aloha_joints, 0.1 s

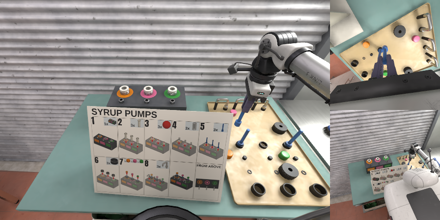R joints 84 109 -83 96 -71 95 -62, 666 -282 188, 0 0 -100, 97 -25 1, 10. Torso joints 670. Base. Camera 252 2 566, 72 2 -69, 2 -100 0
[1.468, 1.894, -1.446, 1.673, -1.239, 1.652, -1.081, 0.10, 0.670, 0.000, 0.000, 0.000]

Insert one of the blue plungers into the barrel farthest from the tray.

[1.387, 1.927, -1.428, 1.703, -1.203, 1.654, -0.964, 0.00, 0.670, 0.000, 0.000, 0.000]
